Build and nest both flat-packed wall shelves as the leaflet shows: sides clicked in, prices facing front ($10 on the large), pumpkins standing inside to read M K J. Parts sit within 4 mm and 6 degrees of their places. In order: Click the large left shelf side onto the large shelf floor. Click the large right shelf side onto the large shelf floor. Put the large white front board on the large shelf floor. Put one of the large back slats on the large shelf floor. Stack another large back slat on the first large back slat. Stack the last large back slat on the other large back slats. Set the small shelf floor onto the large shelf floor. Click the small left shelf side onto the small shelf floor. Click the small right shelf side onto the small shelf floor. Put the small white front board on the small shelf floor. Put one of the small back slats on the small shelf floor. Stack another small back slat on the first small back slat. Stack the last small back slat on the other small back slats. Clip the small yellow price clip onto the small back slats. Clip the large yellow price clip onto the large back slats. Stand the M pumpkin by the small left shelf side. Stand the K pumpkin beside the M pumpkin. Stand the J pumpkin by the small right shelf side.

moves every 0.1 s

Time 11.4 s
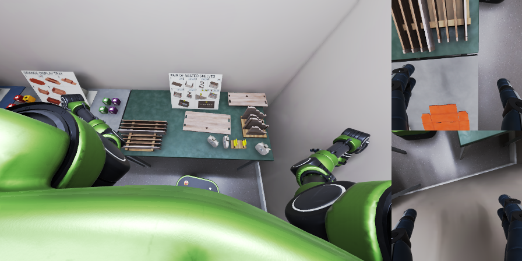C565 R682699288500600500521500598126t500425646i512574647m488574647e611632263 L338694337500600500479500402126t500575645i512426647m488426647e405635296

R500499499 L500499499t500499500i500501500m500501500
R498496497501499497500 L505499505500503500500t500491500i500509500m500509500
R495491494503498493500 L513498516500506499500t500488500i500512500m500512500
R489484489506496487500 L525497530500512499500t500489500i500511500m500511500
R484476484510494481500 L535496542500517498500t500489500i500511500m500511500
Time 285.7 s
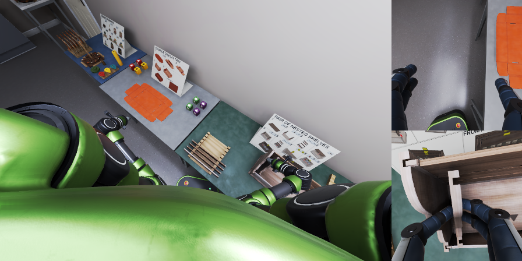C565 R626722290518594528571508430005t500489644i512511646m488511646e550655231 L384678339451584525560511579126t500572646i512430646m488429647e456655249

hold
hold
hold
R499503499
R499506499
R499506499
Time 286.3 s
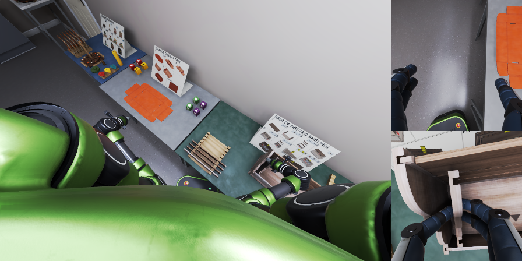C565 R626724290518594528570508429005t500489644i512511646m488511646e550655231 L384678339451584525560511579126t500572646i512430646m488429647e456655249

hold
hold
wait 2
Rt500522489i500476487m500476486
Rt500517493i500481490m500480489
R500500500502500502500t500512496i500485493m500484492
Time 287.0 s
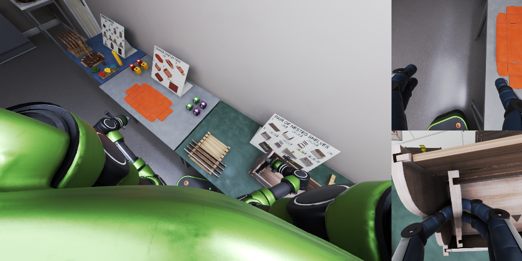C565 R626724290518594528570508429006t500488645i512511646m488511646e550655231 L384678339451584525560511579126t500572646i512430646m488429647e456655249

R499501500503501504500t500510497i500487494m500487494
R499501501504501505500t500509497i500489495m500489495
R499502500504501505500t500509497i500491496m500490495
R499502500t500508497i500492497m500491496
R499502499502500502500i500493497m500492496
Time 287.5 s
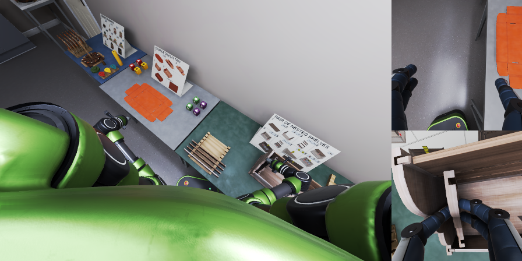C565 R626725291513594533569515429007t500486646i512510646m488511646e552655232 L384678339451584525560511579126t500572646i512430646m488429647e456655249

R499501499t500507497m500492497
Ri500494497m500493497
Rt500507498i500494498
Ri500495498
R499501499t500504499i500497499m500497499
Rt500500499i500499500m500499500
Rt500498500i500501500m500501500
Rt500497500i500503500m500503500
R499501499
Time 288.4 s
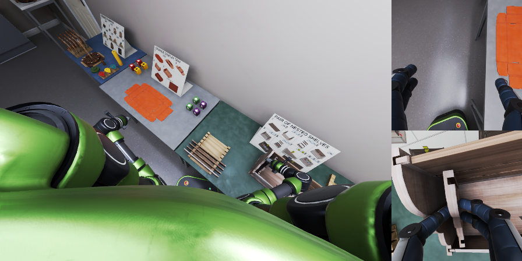C565 R626725291513593534569516430011t500485646i512512646m488513646e552655232 L384677339451584525560511579126t500572646i512430646m488429647e456655249

hold
Rt500497500
R499500500500500500500
R499500499
R499500499t500496501
hold
R499500499t500496501
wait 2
R496495495
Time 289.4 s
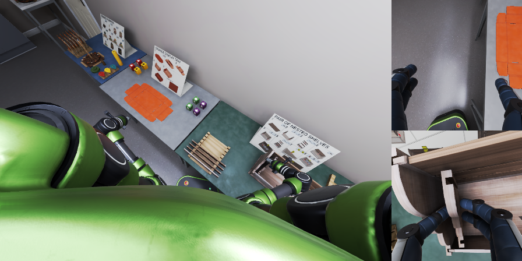C565 R626725291512593534569516429014t500483645i512514646m488514646e552655232 L384677339451584525560511579126t500572646i512430646m488429647e455655249

R494490490
R495487486t500497501
R500488484
R504494486t500501501
R506500489t500502500
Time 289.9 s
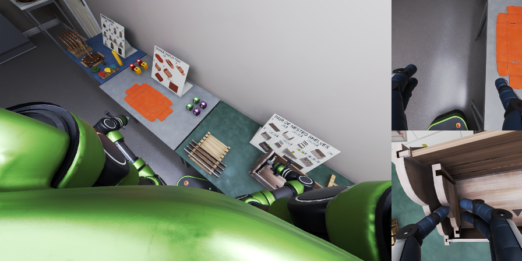C565 R626721286512593534569516429018t500479647i512514646m488514646e550655231 L384678339451584525560511579126t500572646i512430646m488429647e456655249

R503505495t500503500
R499506500t500503499
R495505504t500504499
R492504506t500503499
R492506506t500503499
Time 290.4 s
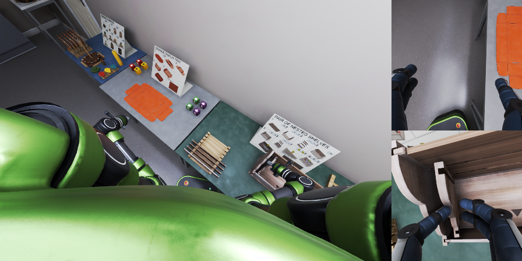C565 R625722286513593534569516430015t500482646i512514646m488514646e550655231 L384678339451584525560511579126t500572646i512430646m488429647e456655249

R493508505
R496512503
R497515501t500499501
R499518500
R500521499t500498502
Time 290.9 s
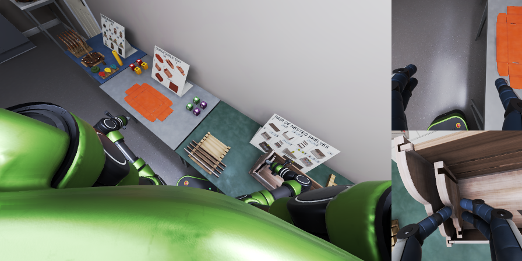C565 R625723288513593535569517430013t500484644i512514646m488514646e550655232 L385678339452584525560511579126t500572646i512430646m488429647e457655250

hold
R501519499
R501513499
R500506499t500501503
R500499498t500502503
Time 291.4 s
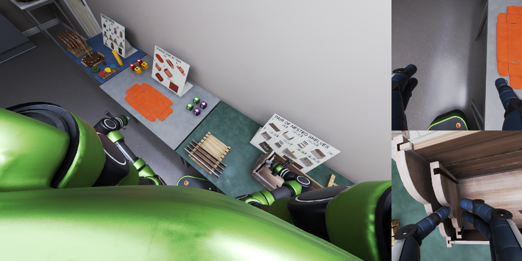C565 R625723288512592536569518430017t500480645i512514646m488514646e551655232 L385678339452584525560511579126t500572646i512430646m488429647e457655250

R499492497
R497484494t500503501
R496477492t500504500
R496479493t500503499i500501500
R497487495t500500498m500501500
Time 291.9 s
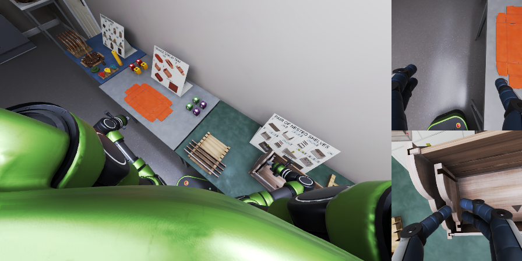C565 R622717286512593534569516430014t500483647i512514646m488514646e546655230 L384677338451584525560511579126t500572646i512430646m488429647e455655249

Ri500502500
hold
hold
Rm500501500
hold
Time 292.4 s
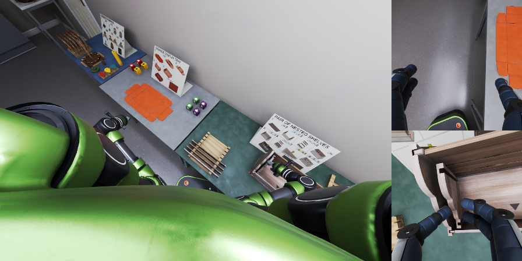C565 R622716285512593533569516430016t500483646i512516646m488515646e546655230 L384677339451584525560511579126t500572646i512430646m488429647e456655249

R501498499500500499500 L501500499500501500500t500496500i500505500m500504500
R507489499500501495500 L506501503498506503500t500489500i500512500m500512500
R515478499499502490500 L514501507496513506500t500489500i500512500m500512500
R525464499498503484500 L526502514493524511500t500490500i500512500m500511500
R533454500497504479500 L537503519491533515500t500490500i500512500m500511500
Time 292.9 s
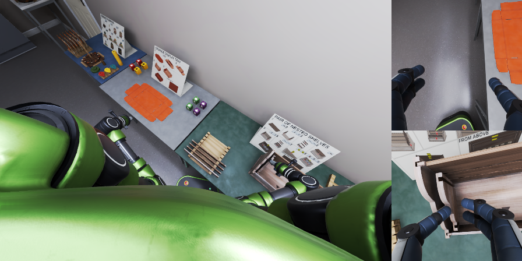C565 R626711285521592532569509428016t500483645i512516646m488516646e545655230 L388678341450582528569518571100t500560646i512443647m488442647e456655249

R539447500497505476500 L547505524489543520500t500490499i500512500m500512500
R541444500497505474500 L554505527488549522500t500490499i500512500m500512500
R542443499496505474500 L558506528488553524500t500489500i500512500m500512500
R542443499496505473500 L559506527489554524500t500488500i500512500m500512500
R542443499496506474500 L558506526489555524500t500488500i500512500m500512500
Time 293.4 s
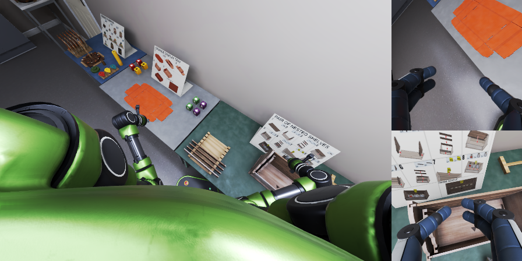C565 R643689285553581525563482424016t500483645i512516646m488516646e545655229 L409680352451572549586550512066t500544646i512461647m488460647e453655246

R540445499497505474500 L557506525490555524500t500488500i500512500m500512500
R535451500498505477500 L555506525490554524500t500488500i500512500m500512500
R529460499498504481500 L554507524491554525500t500488500i500512500m500512500
R519474499498503487500 L552506524492554525500t500489500i500505500m500505500
R510485499499501493500 L551506523492555525500t500495500i500505500m500506500
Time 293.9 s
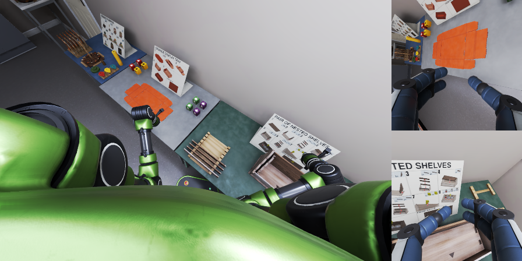C565 R658670285576562518550463422016t500483645i512516646m488516646e548655230 L432682363472566570547573450031t500525646i512478647m488476647e449655251

L550504523491555525500t500499500i500501500m500501500
R500498499 L549503522491554525500t500497499i500504499m500505499
L549501522491554525500t500498500i500501500m500502500
L549500520491554524500t500497499i500502499m500503499
L550498517490554524500t500495499i500504499m500504499
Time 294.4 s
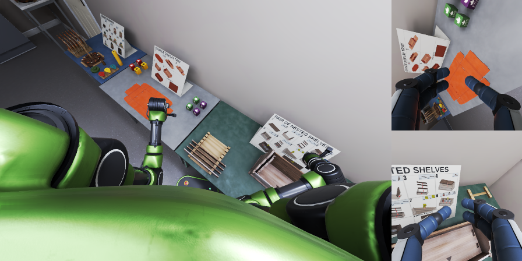C565 R658669285577561518549461422016t500483645i512516646m488516646e548655230 L452684373503571571473569432024t500521645i512480646m488480646e449655262

L550496515490554524500t500500501i500499500m500499500
L550493513489553523500t500501501i500499501m500499501
L550492511488553523500i500498501m500498501
L551490508488553522500
L552489506487553522500
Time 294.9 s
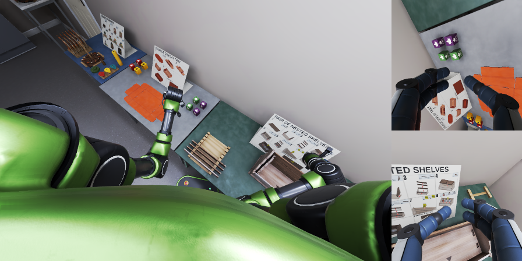C565 R658669285577561518549461422016t500483645i512516646m488516646e548655230 L473682378523585548415541468024t500521646i512480647m488480647e454653277

L552487504486552522500
L552486503485551522500
L552486503485550522500
L552486503484549521500
L552486504483548522500
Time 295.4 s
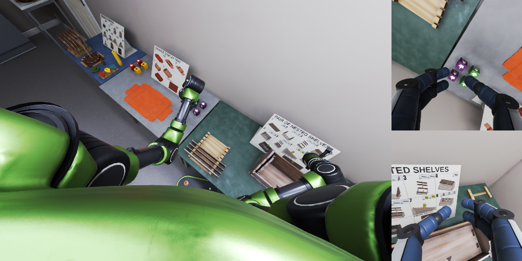C565 R658669285577561518549461422016t500483645i512516646m488516646e548655230 L494677379516598513405512530024t500521646i512480647m488480647e466647292

L551485505482547522500
L550485507482546523500
L549484508482545523500
L545483507483541522500
L540483506485536521500
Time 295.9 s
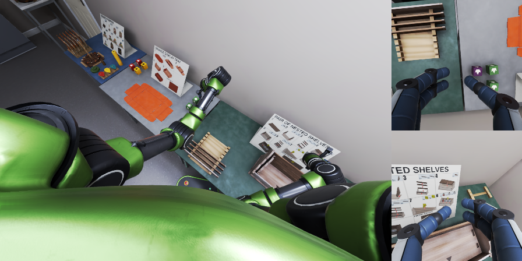C565 R658669285577561518549461422016t500483645i512516646m488516646e547655229 L514672381483598486440501580024t500521646i512480647m488480647e484633306

L531485504488529517500
L523488503491522513500
L512492502495513508500
hold
hold
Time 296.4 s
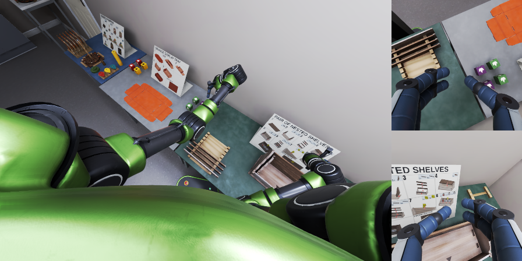C565 R658669285577561518549461422016t500483645i512516646m488516646e547655229 L522667383461590482465503594024t500521646i512480647m488480647e494624310

L499499499
hold
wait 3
R498499499
L498499498
hold
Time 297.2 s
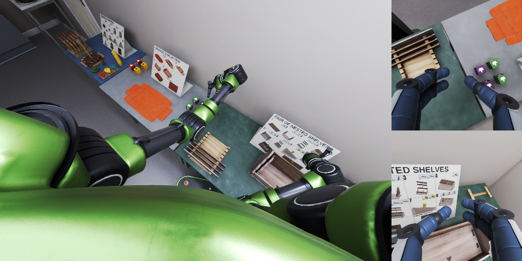C565 R658669285577561518549461422016t500483645i512516646m488516646e547655229 L523667383461590483465503594024t500521646i512480647m488480647e494624310

hold
hold
hold
B500499498
B500496492
B501491484
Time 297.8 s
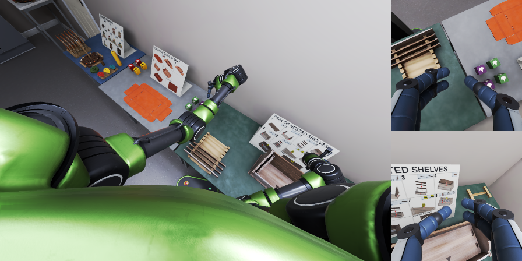C565 R658669285577561518549461422016t500483645i512516646m488516646e548655229 L523667382461591483465503594024t500521646i512480647m488480647e495624310

B501486475
B502481466
B502477458
B502472451
B502469444
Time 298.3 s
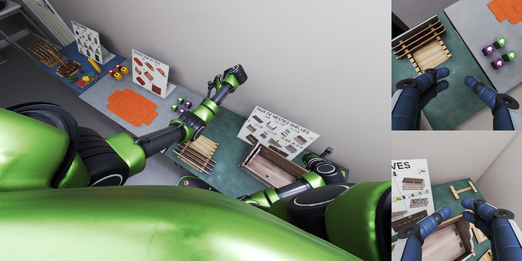C565 R658669284577561518549461422016t500483645i512516646m488516646e548655229 L523667382461591483465503594024t500521646i512480647m488480647e495624310

B502465437
B501462431
R499499498 B501459427
B502458423
B502456420
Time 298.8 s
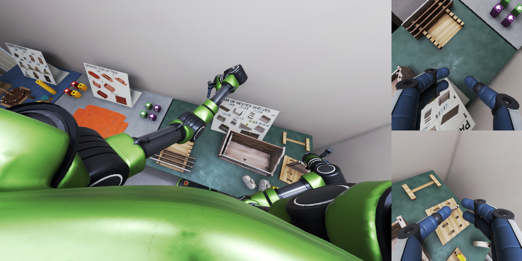C565 R658669284577561518549461422016t500483645i512516646m488516646e547655229 L523667382461590483465503594024t500521646i512480647m488480647e494624309

B502454417
B501453416
B501454416
B501454417
B502455418
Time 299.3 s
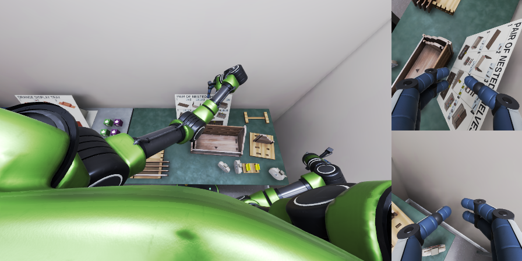C565 R658669284577561518549461422016t500483645i512516646m488516646e546655229 L522667382461590483465503594024t500521646i512480647m488480647e494624309

B502456421
B502459425
B502461429
B502464434
B501467440
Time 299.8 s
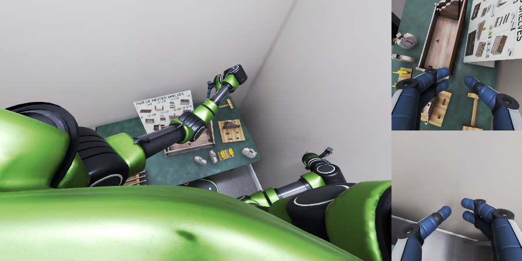C565 R657669284577561518549461422016t500483645i512516646m488516646e546655229 L522667382461590483465503594024t500521646i512480647m488480647e493624310

B501470446
B502474453
B502479462
B501484470
B501488478
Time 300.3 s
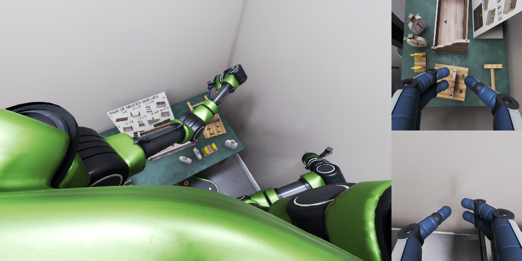C565 R657669285577561518549461422016t500483645i512516646m488516646e545655229 L522667383461590483465503594024t500521646i512480647m488480647e492624310

B501493487
hold
hold
hold
hold
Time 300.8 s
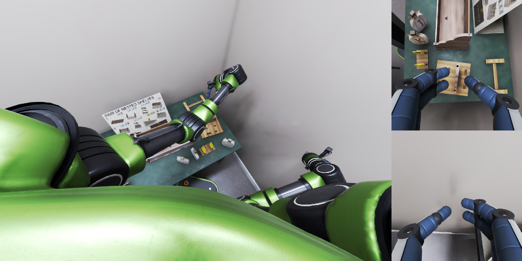C565 R658669285577561518549461422016t500483645i512516646m488516646e547655229 L522667383461591483465503594024t500521646i512480647m488480647e494624310

hold
hold
R499502499 L499501499
R498506499e501507500 L498506499e500506501
R497513499e501515500 L497514499e500514501
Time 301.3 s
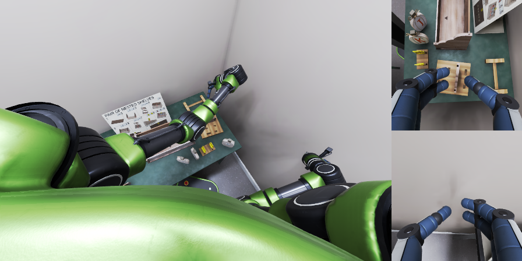C565 R658669285577561518549461422016t500483645i512516646m488516646e547655229 L522668383461590483465503594024t500521646i512480647m488480647e494624310

R498520499e501523500 L497522499e500522501
R499527499e500526500 L498528499e501525501
R500531499e500527500 L499531499e501526501
R499532499e499527500 L500532499e501526501
R499530499e500528500 L499530499e501526501
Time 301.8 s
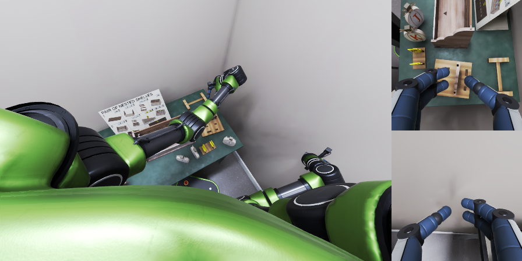C565 R658670285577561518549461422016t500483645i512516646m488516646e547655229 L522669383461590483465503594024t500521646i512480647m488480647e494624310

R498527499e501528500 L499527499e501527501
R498527499e501528500 L498527499e500527501
R498526499e501528500 L498526499e500527501
R499526499e501528500 L498526499e500527501
R499527500e501528500 L499527499e501527501
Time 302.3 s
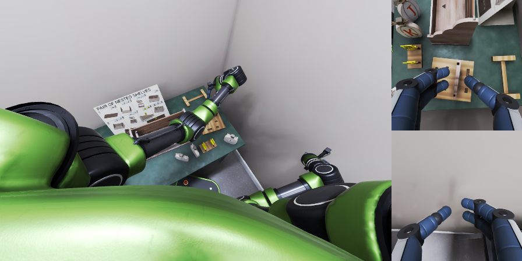C565 R658671285577561518549461422016t500483645i512516646m488516646e547655229 L522669383461590483465503594024t500521646i512480647m488480647e494624310

R499527500e501528500 L499527499e501527501
R499527499e501528500 L499527499e501527501
R499526499e501528500 L499526499e501527501
R499526499e501528500 L499527499e501527501
R499524499e502528500 L499525499e501527501
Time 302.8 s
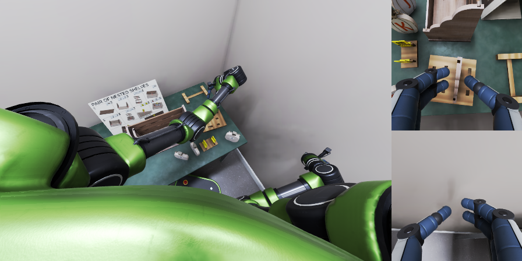C565 R658671285577561518549461422016t500483645i512516646m488516646e547655229 L523669383461590483465503594024t500521646i512480647m488480647e494624310

R499520499e503528501 L499520499e501526501
R499512499e503520501 L499512499e501518501
hold
hold
R498500499 L498501499
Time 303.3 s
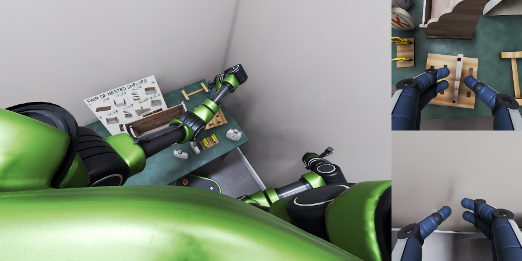C565 R658669285577561518549461422016t500483645i512516646m488516646e547655229 L523667383461591483465503594024t500521646i512480647m488480647e494624310

hold
hold
hold
L497505501
L496510502
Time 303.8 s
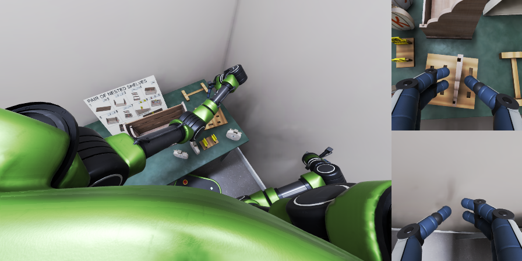C565 R658669285577561518549461422016t500483645i512516646m488516646e547655229 L522668383461590483465503594024t500521646i512480647m488480647e494624310

L496510501
hold
hold
hold
hold
L500512500
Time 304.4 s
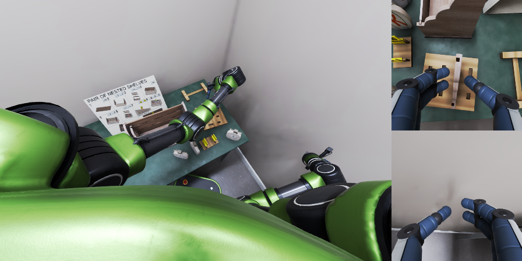C565 R658669285577561518549461422016t500483645i512516646m488516646e547655229 L522670383461590483465503594024t500521646i512480647m488480647e494624310

L500524500
L500531500499500499500
L500531500
L499528500
L499525499
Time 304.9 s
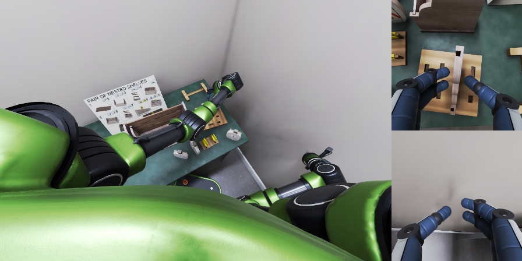C565 R658669285577561518549461422016t500483645i512516646m488516646e547655229 L522681384461590482465504594024t500521646i512480647m488480647e494623311

L499517499
L499509499
hold
Lt500495500i500504500m500505500
Li500505500
